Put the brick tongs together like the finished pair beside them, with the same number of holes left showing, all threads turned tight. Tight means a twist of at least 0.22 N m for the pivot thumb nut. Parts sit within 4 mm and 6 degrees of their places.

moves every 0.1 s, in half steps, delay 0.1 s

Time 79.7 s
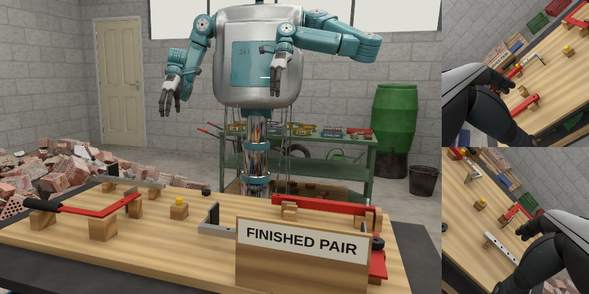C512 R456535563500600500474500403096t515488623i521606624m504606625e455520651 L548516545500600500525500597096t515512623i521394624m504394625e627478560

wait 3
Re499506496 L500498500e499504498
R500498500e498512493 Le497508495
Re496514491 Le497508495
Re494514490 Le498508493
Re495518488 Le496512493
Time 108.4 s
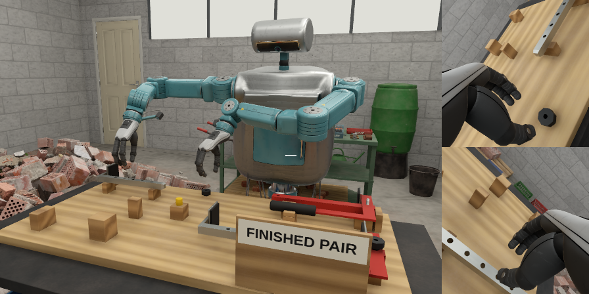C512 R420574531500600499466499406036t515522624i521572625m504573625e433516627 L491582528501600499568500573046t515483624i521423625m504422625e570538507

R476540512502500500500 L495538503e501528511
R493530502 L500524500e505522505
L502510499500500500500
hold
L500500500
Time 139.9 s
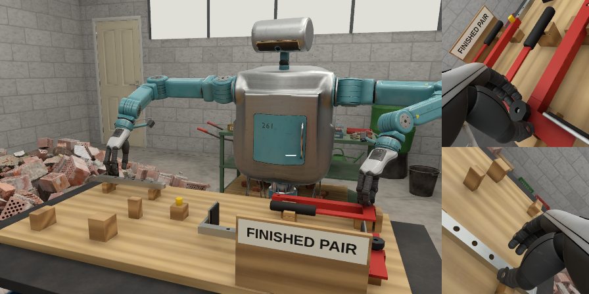C512 R414581535500600500466500406036t515522624i521572625m504573625e433516627 L602583471501600501564499577039t516480624i521426626m504426625e681518520

L499498498498400500500e452494438
L499500498500392500500
L501500496500388500500
L500500498498386500500e406498422
L500500500499386498500
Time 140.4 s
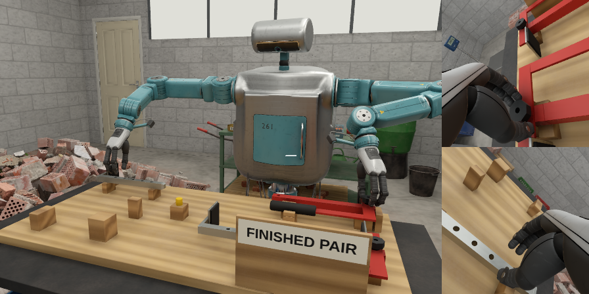C512 R413581535500600500466500406036t515522624i521572625m504573625e433517627 L602583470499600501477499597039t515480624i521426626m504426625e668518505

L500500500500392498500t500497500i500504500m500503500e414504447
L500502502502422499500t500495500i500506500m500505500
L500498500502456499500m500505500e465490483
L500500500500486498500t499496500i500505500m500505500
L500500500500506498500t499496500i500501500m500505500
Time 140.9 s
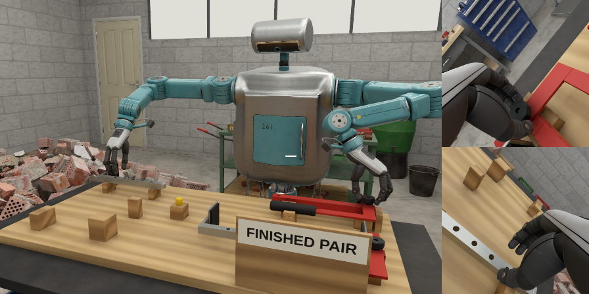C512 R414581534500600500466500406036t515522624i521572625m504573625e433517627 L602583470500600500414500552031t516476624i521431626m504430625e650517493

L500502502500528500500t500498499i500503499m500500499
L500502500500548500500t500495498i500506498m500500499
L502500500502576500500t500493498i500507498m500501499e554486530
L500500500502600500500
L500500502500612502500t500491499i499506499
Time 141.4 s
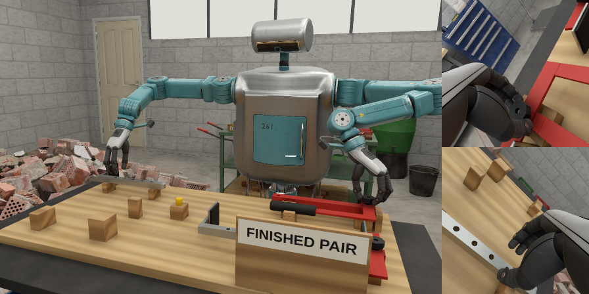C512 R413581535500600500466500406036t515522624i521572625m504573625e433517627 L602583470500600501437500577028t516475624i521433625m504432625e656515496

L502500500500612502500t500490498i499507498m500502499
L502500500500612502500
L502500500500608502500t499490498i500509498m500503499
L502500500500598502500
L502500500500586500500
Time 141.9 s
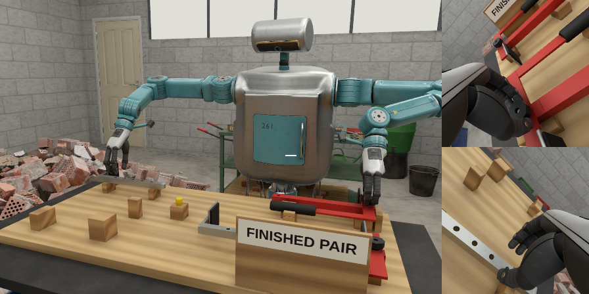C512 R414581535500600500466500406036t515522624i521572625m504573625e433517627 L602583470501600501533499594026t516474624i521432625m504433624e678517516

L500500498502580500500
L500500498501576502500
L502500499500572502500
L502500499500572502500
L500500498500578500500
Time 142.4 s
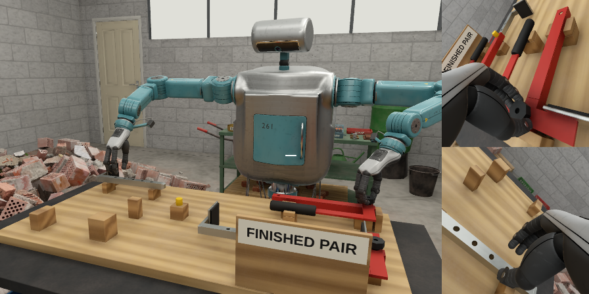C512 R414581535500600500466500406036t515522624i521572625m504573625e433517627 L602583470501600501588499548026t516474624i521433625m504433625e681517520

L500500498500584500500
L500500498500592500500
L499500498500602500500
L499500498500610500500
L498500500502614500500
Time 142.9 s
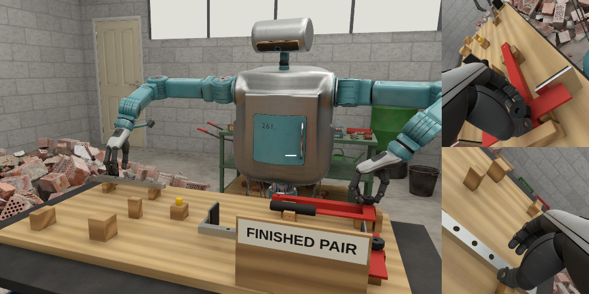C512 R414581535500600500466500406036t515522624i521572625m504573625e433517627 L602583470501600500595499470026t516474624i521433625m504433625e672518509

L498500500500616500500e413500436
L498500500500616500500
L498498500500602500500t499493499i500505499m500502500e424490458
L498500500500568498500t500499500i500501500m500501500
L498500500500536498500t500501500i500499500m500499500
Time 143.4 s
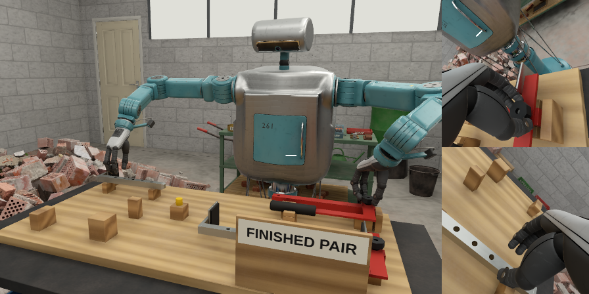C512 R414581535500600500466500406036t515522624i521572625m504573625e433517627 L602583470499600501525501403026t517474624i522433625m504433625e651518494

L498500500500516498500t499501500i500498500m500498500
L500500500t499502500i500498500m500497500
L500500500t498502500i500497500m500496500
Lt498504500i500495500m500496500
Lt498504499m500496500
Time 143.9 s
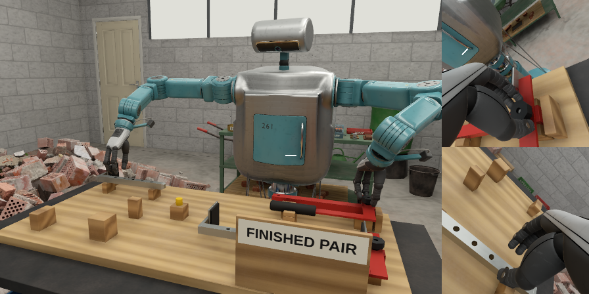C512 R413581535500600500466500406036t515522624i521572625m504573625e433517627 L602583470500600501508501400032t517477625i522430626m504430625e648518492

Lt499502500
L502500500498498500500i499499500
L502500500498492500500
L502500499498482500500
L500500500500466500500
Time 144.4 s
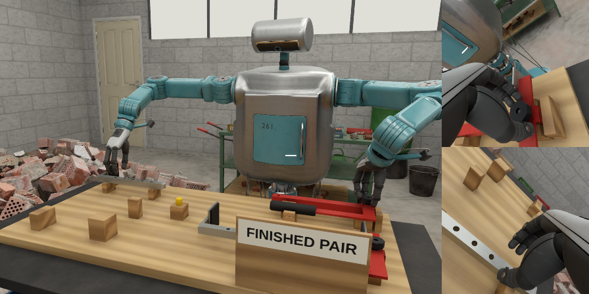C512 R414581535500600500466500406036t515522624i521572625m504573625e433517627 L602583470500600500511500401039t515480625i521426626m504427625e648518493

L500500500500444500500e537496518
L502500500500418500500
L502500500500398502500
L502500500500388502500e582498558
L500500500500386500500
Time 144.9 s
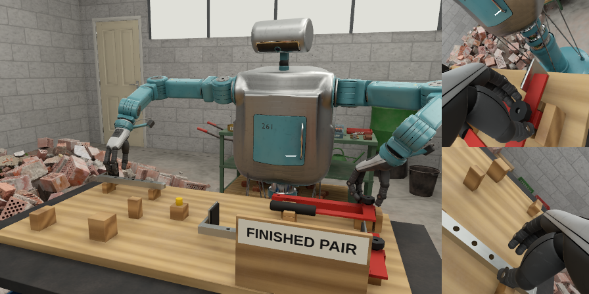C512 R414581535500600500466500406036t515522624i521572625m504573625e433517627 L602583470500600500566499425039t515480625i521426626m504427625e661518500

L500500500500388500500
L500500500500394502500
L500500500498406501500
L500498502500416502500
L500498502500422502500
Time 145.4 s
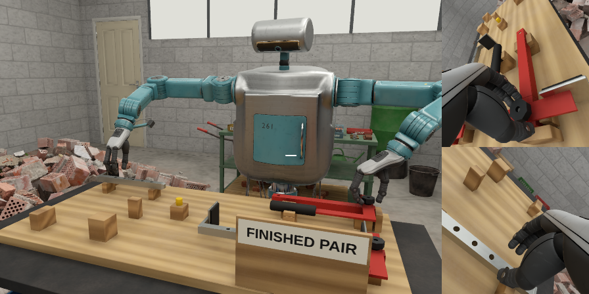C512 R414581535500600500466500406036t515522624i521572625m504573625e433517627 L603583470501600500599499513039t515480625i521426626m504427625e678517516

L500500500500426500500
L500500500500426500500
L500500500500424500500
L500500500500420502500
L499500498500414502500e477496467
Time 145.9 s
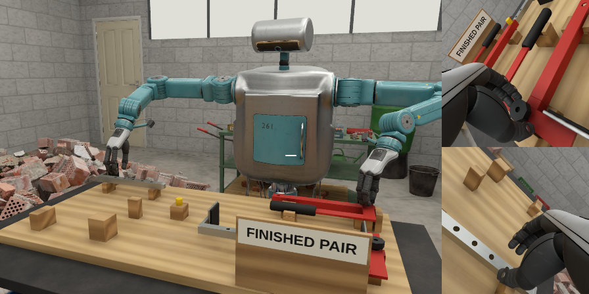C512 R414581535500600500466500406036t515522624i521572625m504573625e433517627 L603583471501600500567499574039t515480625i521426626m504427625e682518521

L499500498500404502500
L499498496498394500500
L499500498500388500500e419496415
L499500498500386500500
L500500498500386498500
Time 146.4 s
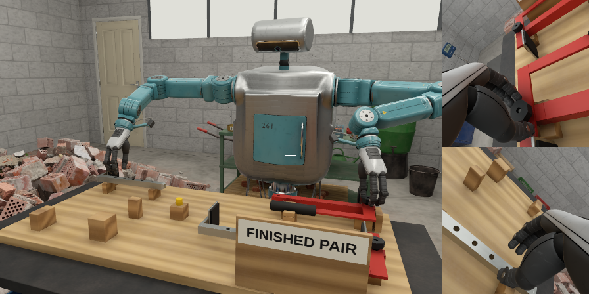C512 R414581535500600500466500406036t515522624i521572625m504573625e433517627 L602583470499600500483500599039t515480625i521426626m504427625e669518506

L500500502500388498500t500498500i500502500e412510442
L500500502500412498500t500494500i500506500m500504501
L500500502500446498500e458492479
Lt500494500i500506500m500504501
L500500500500500500500t500500499i500504500m500506500
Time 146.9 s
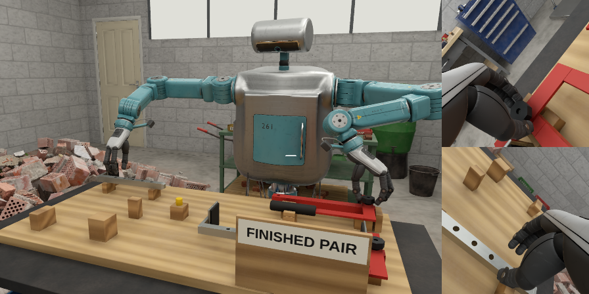C512 R413581534500600500466500406036t515522624i521572625m504573625e433517627 L602583470500600499415500553032t515477625i521431626m504429626e650519493

L500502500502522500500t500496499i500503499m500501499
L500502500502540500500t500491498i500506498m500501499e524492512
L500502500500568500500t500488498i500506498m500501499
L502500500500594500500t500488497i500507498
L502500500500608500500t500488497m500502499
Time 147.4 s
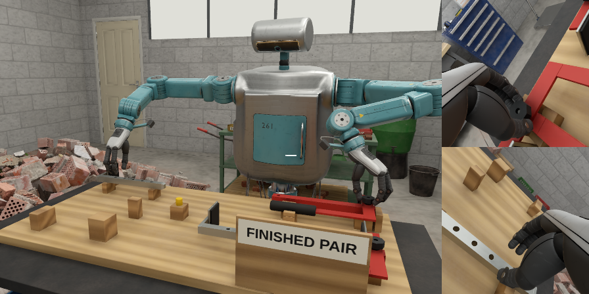C512 R413581535500600500466500406036t515522624i521572625m504573625e433516627 L602583470500600500433500574028t516475624i521433625m504432625e655517496

L502500500500614500500
L502500500500614500500
L502500499500610500500
L502500499500600500500i499508498
L502500499500590502500
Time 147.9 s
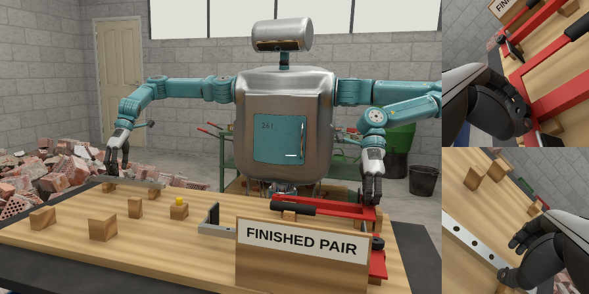C512 R414581535500600500466500406036t515522624i521572625m504573625e433516627 L602583470501600501527499596027t516474624i521432625m504433625e677518515

L502500499500582502500
L502500499500576502500
L502500499500574502500
L503500497500574500500e490490483
L501500496500576500500t499491498
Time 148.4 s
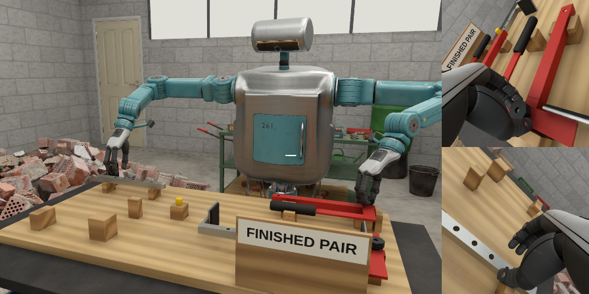C512 R413581535500600500466500406036t515522624i521572625m504573625e433516627 L602583471501600500586500551026t516473624i521432625m504432625e681518521

L501498496500582500500
L500498498500588500500e462510453
L500500498502598500500
L500500498502608500500
L499498498500614500500
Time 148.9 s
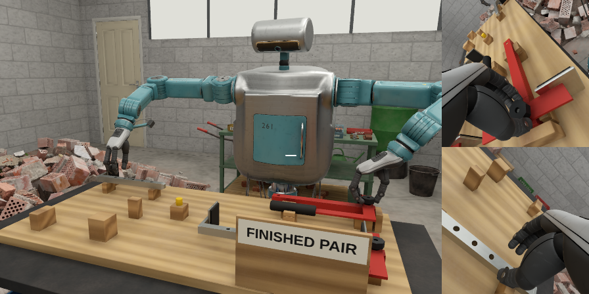C512 R414581535500600500466500406036t515522624i521572625m504573625e433517627 L603583470501600500597499475027t516473624i521432625m504432625e673518510

L498498500500614500500e417500435
L498498500500612500500
L498498500500606498500t499493499i500506499e419490452
L498498500500578498500t500497500i500502500m500501500
L498498500500544498500t501500500i500499500m500499500
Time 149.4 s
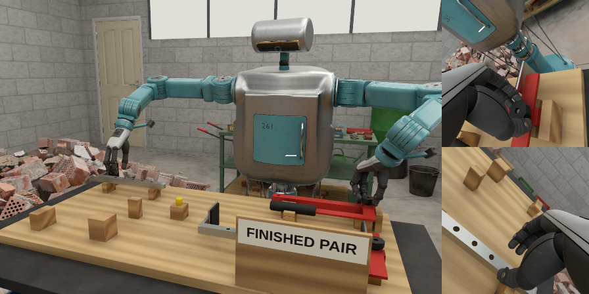C512 R414581534500600500466500406036t515522624i521572625m504573625e433517627 L603583470500600499529500404027t516474624i521432625m504432625e653518495

L500500500500514500500t500501500i500498500m500498500
L500500502500494500500t500502500i500498500m500497500
L500500502500472500500i500497500m500497500
L500500500500452500500t499503499i500497500m500497500e530496514
L500500500500424500500
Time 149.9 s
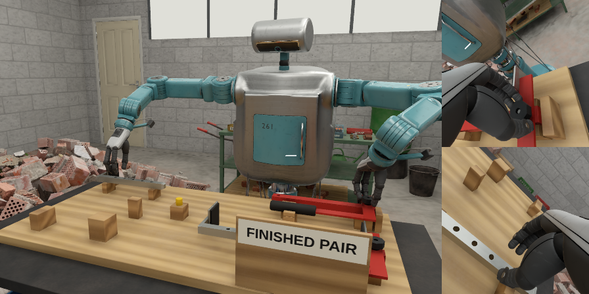C512 R413581535500600500466500406036t515522624i521572625m504573625e433517627 L602583470500600500519500402032t516476625i521429626m504430625e650518494

L500500500500400500500t499503500m500498500
L502500500500390500500i500499500e584498559
L502500500500388502500
L500500500500386502500
L500500500500388502500
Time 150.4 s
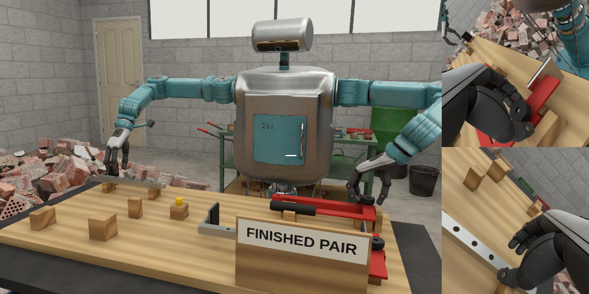C512 R414581535500600500466500406036t515522624i521572625m504573625e433517627 L603583470501600499588499452038t515480624i521427625m504427625e668518505

L500498500500402502500
L500498500500414502500
L500500500500422500500
L500500502500424500500
L500500502500426502500e509496513
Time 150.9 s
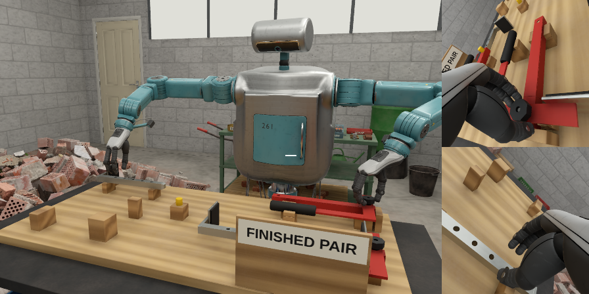C512 R414581535500600500466500406036t515522624i521572625m504573625e433517627 L603584470501600500593499537038t515480624i521427626m504427625e681518519

L498500500500426502500
L499498498500420500500
L500500498500412500500
L500500498498404501500
L499498498498394501500
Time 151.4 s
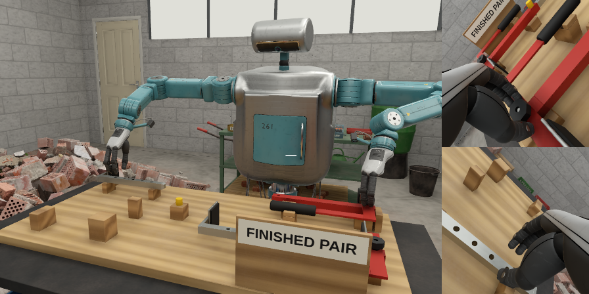C512 R414581535500600500466500406036t515522624i521572625m504573625e433517627 L603584471501600501545499589038t515480624i521427626m504427625e680518518

L499498498500388502500
L499500498500386500500
L500502500500386498500e404504424
L500502500500386498500
L500500500500406498500t500494500i500505500m500504501e422498457
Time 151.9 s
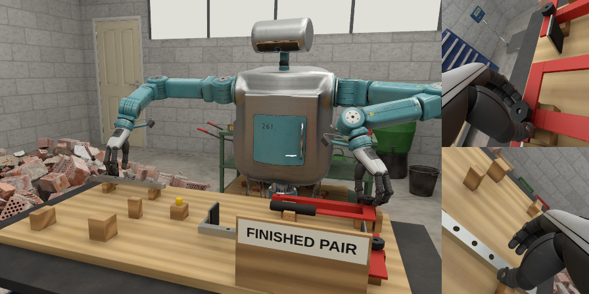C512 R414581535500600500466500406036t515522624i521572625m504573625e433517627 L602583470499600500448500585038t515480624i521427626m504427625e660519499

L500500502502440499500e451484475
L500500500500468500500i500506500m500504500
L500500500t500499500i500502500
Lt500496499i500503499
Lt501493499i500504499m500501500
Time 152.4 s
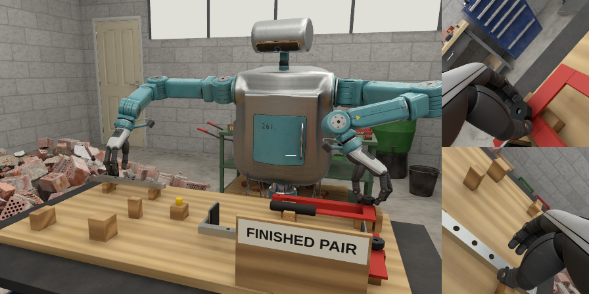C512 R413581535500600500466500406036t515522624i521572625m504573625e433517627 L602583470500600499413500549031t515476625i521431626m504431625e649518493

Lt501492498
L500500500500502500500t501488497i500506498m500503499
L500500500500508500500t502483495i500510497m500504498
L502500500500522500500t502482495i500511497m500504498e509490506
L502500499500538500500t502480494i499514496m500505498
L502500499500562500500t502478493i499515496m500506498
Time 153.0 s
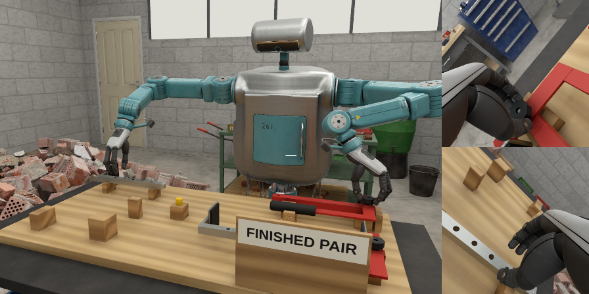C512 R413581535500600500466500406036t515522624i521572625m504573625e433517627 L602583470500600499417500556026t516474624i521432625m504433624e650517493

L502500499500588500500t502475492i499516495m501507498
L502500499500606500500t502472490i499518494e586490557
L502500500500614500500
L500500500500614498500m500506498
L502500500500610500500
